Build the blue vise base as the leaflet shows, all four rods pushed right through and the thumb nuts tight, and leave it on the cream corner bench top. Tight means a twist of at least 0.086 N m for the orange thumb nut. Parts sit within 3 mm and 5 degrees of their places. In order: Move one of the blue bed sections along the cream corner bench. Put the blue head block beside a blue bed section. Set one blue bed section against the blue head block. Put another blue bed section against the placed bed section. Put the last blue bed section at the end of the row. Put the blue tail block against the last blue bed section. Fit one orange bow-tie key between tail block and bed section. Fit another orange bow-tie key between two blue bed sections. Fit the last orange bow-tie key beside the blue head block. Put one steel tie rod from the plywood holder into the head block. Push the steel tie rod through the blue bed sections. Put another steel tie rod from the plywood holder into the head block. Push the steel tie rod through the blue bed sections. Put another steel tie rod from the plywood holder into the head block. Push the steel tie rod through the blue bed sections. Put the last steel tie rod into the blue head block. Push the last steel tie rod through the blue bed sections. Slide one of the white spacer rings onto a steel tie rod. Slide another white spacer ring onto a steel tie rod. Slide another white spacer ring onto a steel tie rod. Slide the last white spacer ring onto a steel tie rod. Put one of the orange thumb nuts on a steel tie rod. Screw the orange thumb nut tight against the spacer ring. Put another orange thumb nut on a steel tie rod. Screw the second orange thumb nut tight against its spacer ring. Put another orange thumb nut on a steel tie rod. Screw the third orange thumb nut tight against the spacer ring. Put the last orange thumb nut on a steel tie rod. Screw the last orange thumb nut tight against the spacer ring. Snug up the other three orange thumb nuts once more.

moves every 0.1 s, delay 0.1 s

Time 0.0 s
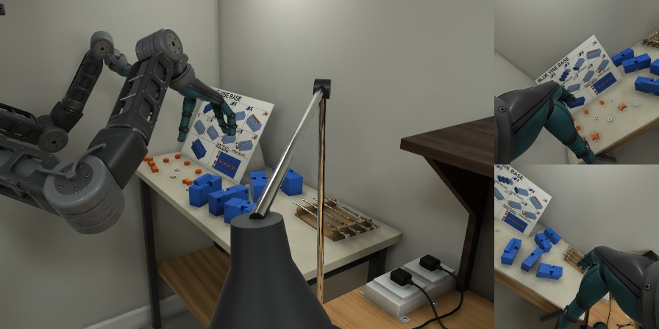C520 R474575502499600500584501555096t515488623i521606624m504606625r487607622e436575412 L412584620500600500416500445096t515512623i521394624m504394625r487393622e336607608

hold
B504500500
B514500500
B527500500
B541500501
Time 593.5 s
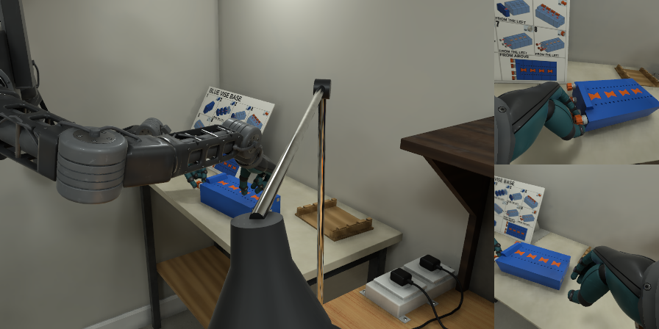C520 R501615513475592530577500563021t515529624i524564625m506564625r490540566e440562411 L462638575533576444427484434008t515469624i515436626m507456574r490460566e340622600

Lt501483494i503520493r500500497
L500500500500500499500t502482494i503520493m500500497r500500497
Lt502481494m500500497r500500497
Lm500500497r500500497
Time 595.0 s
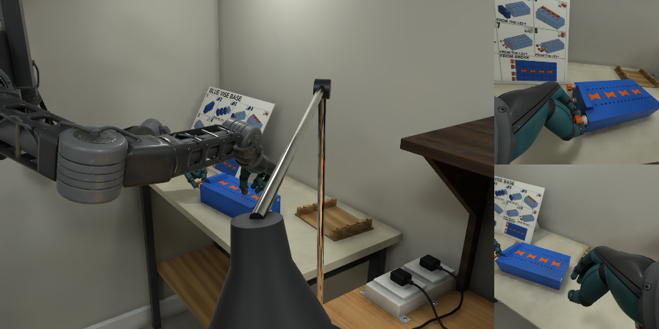C520 R501615513475592530577500563021t515529624i524564625m506564625r490540566e440562411 L462638575538577448426491433007t515468624i515439625m507455563r490458556e336622599

L498501498512500486500
L498501498512500486500
L498501498513499486500
L498501498513499486500
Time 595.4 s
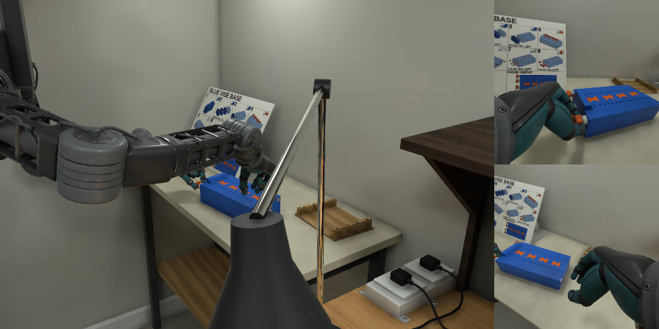C520 R501615513475592530577500563021t515529624i524564625m506564625r490540566e440562411 L461638575554575462427519434007t516468624i515439625m507455563r490457555e328624594

L498501498512500486500
L498501499512500486500
L498501499512500487500
L499501499507500492500
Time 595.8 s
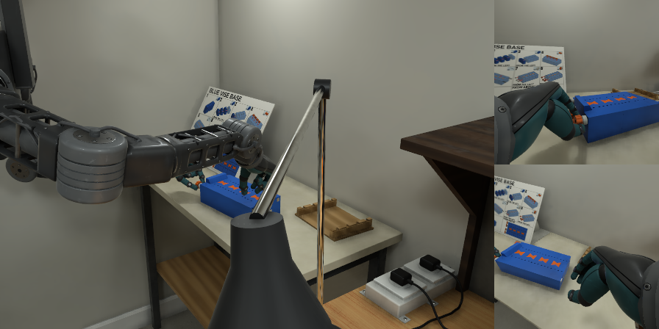C520 R501615513475592530577500563021t515529624i524564625m506564625r490540566e440562411 L461638575569569476434545440007t515468624i515439625m507455563r490457555e322626584

L500500499503500497500
L500500500e500500500
hold
hold
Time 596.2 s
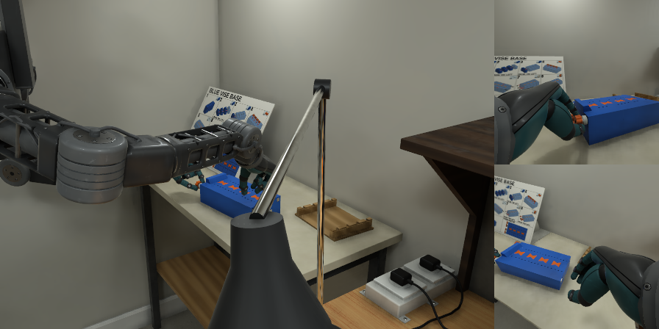C520 R501615513475592530577500563021t515529624i524564625m506564625r490540566e440562411 L461638575572566479436551442007t515468624i515439625m507455563r490457555e321626582

Lt501486495i503514495
Lt500495499i501505499
Lt500501500i500499500
Lt500503500i499497500
Lt500504500i499496500
Li500497500
Li500498500m500500502r500501503
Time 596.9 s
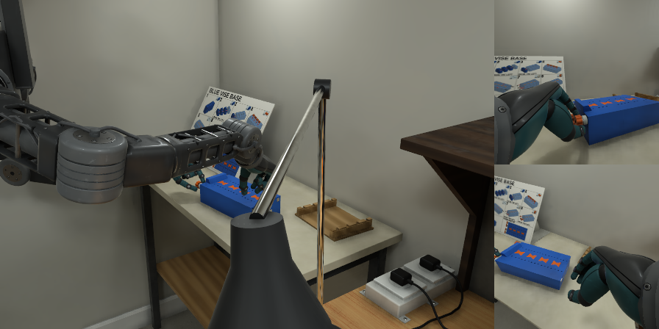C520 R501615513475592530577500563021t515529624i524564625m506564625r490540566e440562411 L461638575572566479436551442012t515472624i515435625m507455563r490457555e321626582

Lt500501500i500499500m500501507r500501505
Lt500501500i500499500m500502507r500501506
Lm499502505r500501506
Lm499501504r500501505
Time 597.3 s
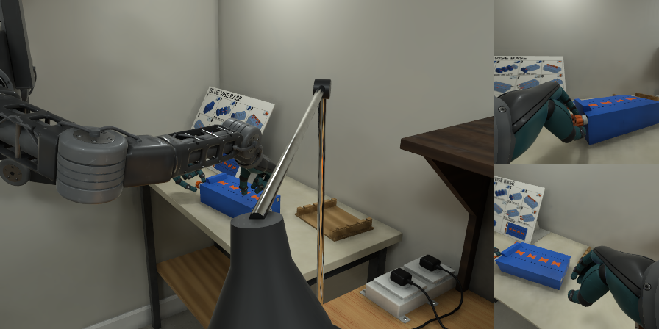C520 R501615513475592530577500563021t515529624i524564625m506564625r490540566e440562411 L461638575572566479436551442014t515474624i515432626m507457569r490459561e321626582

hold
Lm500500502
Lm500499502r500500501
hold
hold
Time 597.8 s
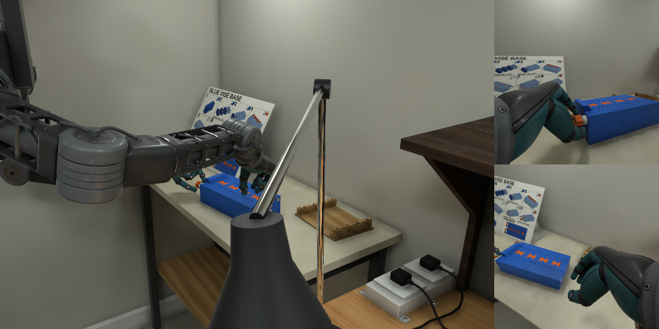C520 R501615513475592530577500563021t515529624i524564625m506564625r490540566e440562411 L461638575572566479436551442014t515474624i515432626m506457573r490460566e321626582

Lm500499501
hold
L500500501499500501500
L501498502491500508500
L503496503484499516500
L505490504488500514500
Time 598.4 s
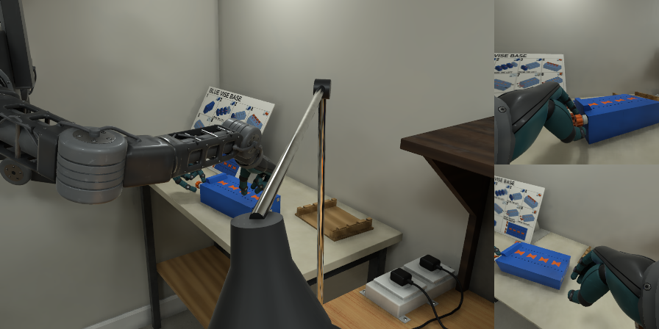C520 R501615513475592530577500563021t515529624i524564625m506564625r490540566e440562411 L461638575569568476434545439015t515474624i515432626m506456574r490459566e322625586

L506487505495501506500
L507499506
L508516507
L500520500
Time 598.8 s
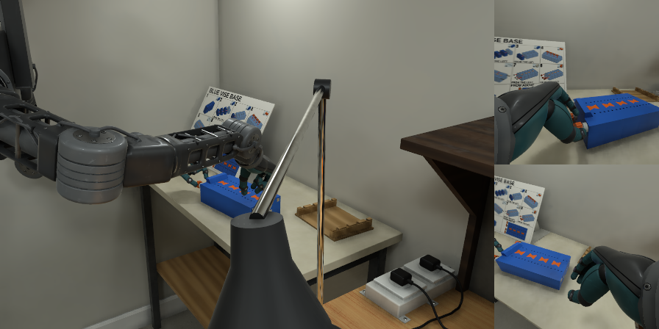C520 R501615513475592530577500563021t515529624i524564625m506564625r490540566e440562411 L464636577560573467429529435017t516476624i515432626m506456574r490459566e329624594

L490513491t499498500
L486497487e488501494
L490482490e494499500
L501478500e504498506
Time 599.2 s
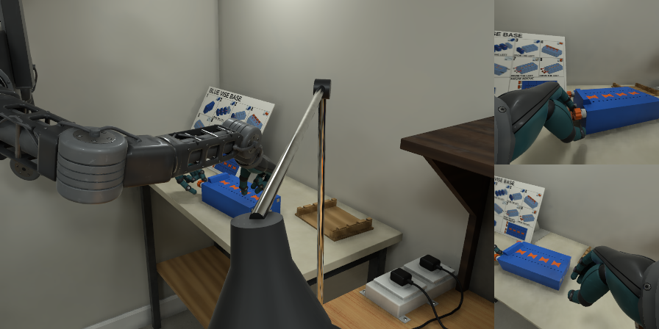C520 R501615513475592530577500563021t515529624i524564625m506564625r490540566e440562411 L461640574560573467429529435016t515474624i515430626m506456574r490459566e326625591

L510486509i500503499e512498510
L513504513t500501500i500501500
L510519510
L500522501t500499500
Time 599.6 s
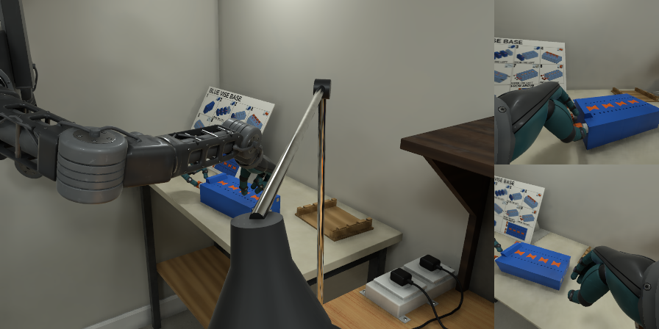C520 R501615513475592530577500563021t515529624i524564625m506564625r490540566e440562411 L463635576560573467429529435016t515475625i515432625m506456574r490459566e329624594

L490513491t500498500
L486496487t500499500
L490481490
L501478500
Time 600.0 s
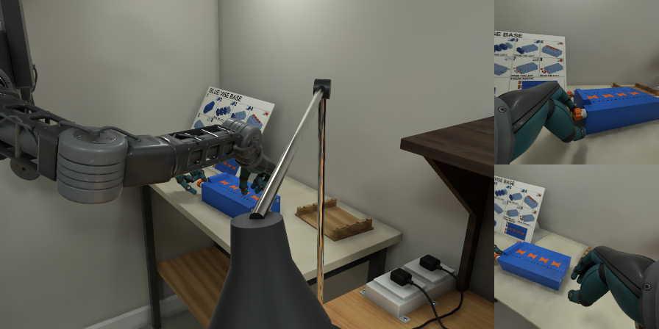C520 R501615513475592530577500563021t515529624i524564625m506564625r490540566e440562411 L461640575560573467429529435016t515474625i515430626m506456574r490459566e325624591

L510487509i500502499
L513504512
L510519510e506499504
L500522501e497501498
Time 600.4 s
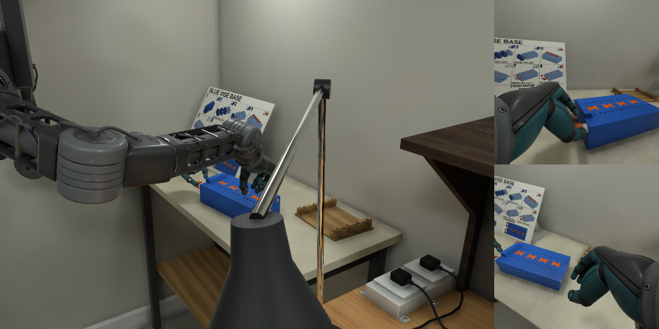C520 R501615514475592530577500563021t515529624i524564625m506564625r490540566e440562411 L463635576560573467429529435016t516476625i515433625m506456574r490459566e328624593

L490513491e489502491
L486497487e488501491
L490481490e494500497
L501478500e504499505
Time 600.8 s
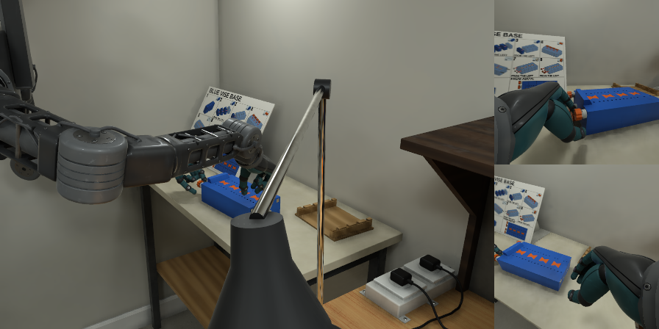C520 R501615513475592530577500563021t515529624i524564625m506564625r490540566e440562411 L461640575560573467429529435016t515474625i515431625m506456574r490459566e325624591

L510487509i500502500e512498510
L513504512e512499508
L510519510e506500502
L500522501e497501494
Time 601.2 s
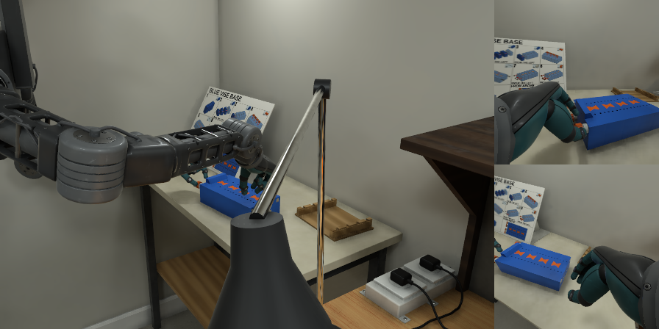C520 R501615514475592530577500563021t515529624i524564625m506564625r490540566e440562411 L463635576560573467430529435016t515476625i515432625m506456574r490459566e329624594

L490514491e489502489
L486497487e488501492
L490481490e494500498
L501478500e504499505
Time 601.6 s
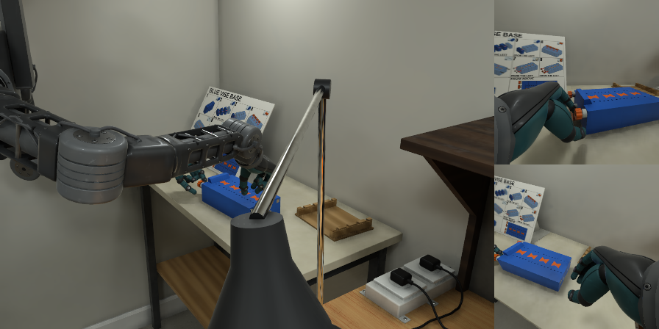C520 R501615513475592530577500563021t515529624i524564625m506564625r490540566e440562411 L461640574560573467429529435016t515474625i515431626m506456574r490459566e325625591

L510487509e512499509
L513504512e512499507
L510519510e506500502
L500522501e497501495
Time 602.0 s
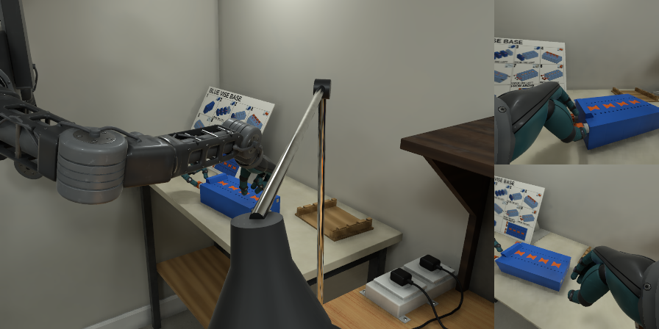C520 R501615513475592530577500563021t515529624i524564625m506564625r490540566e440562411 L463635576560573467429529435016t515475625i515432625m506456574r490459566e328624594

L490513491e489502489
L486496487e488501491
L490481490e494500498
L501478500e504499505
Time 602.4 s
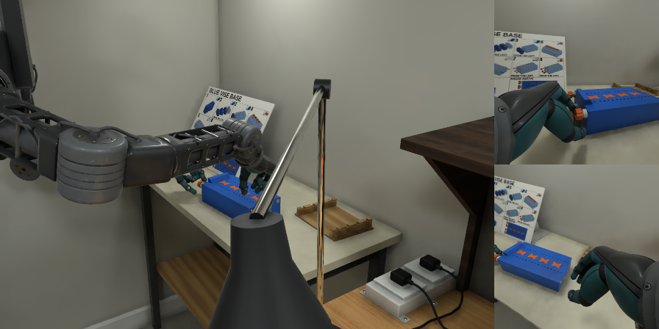C520 R501615513475592530577500563021t515529624i524564625m506564625r490540566e440562411 L461640574560573467429529435016t515474625i515431626m506456574r490459566e325625591

L510487509e512498510
L513504512
L510519510
L500522501
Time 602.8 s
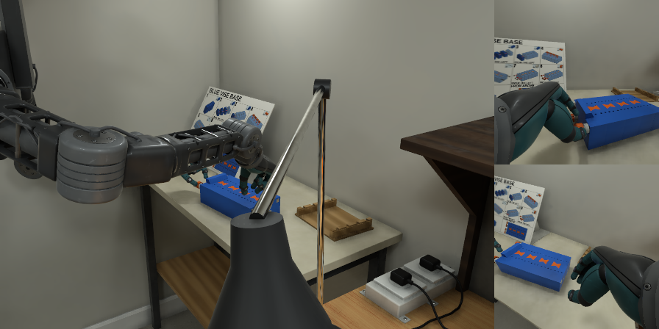C520 R501615514475592530577500563021t515529624i524564625m506564625r490540566e440562411 L464636577560573467429529436016t516475625i515432625m506456574r490459566e329624593

L490513491
L486496487
L490481490
L501479500
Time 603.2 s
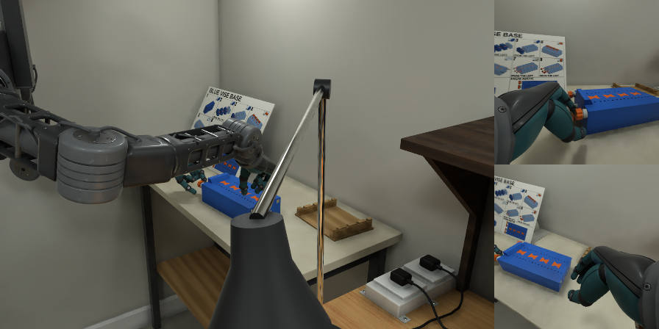C520 R501615513475592530577500563021t515529624i524564625m506564625r490540566e440562411 L460638574560573467430529435016t515474625i515431626m506456574r490459566e325625590

L510487509
L513504513
L510519510e507499504
L500522500e497501497
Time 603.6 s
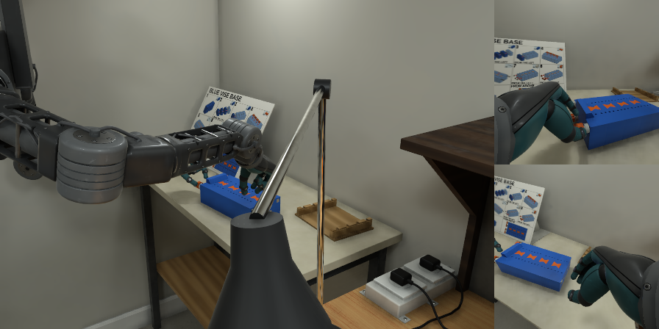C520 R501615513475592530577500563021t515529624i524564625m506564625r490540566e440562411 L464636577560573467429529436016t516475625i515432625m506456574r490459566e329624593

L490513491e489502491
L486496487e488501492
L490481490e494500497
L501478500e504499504
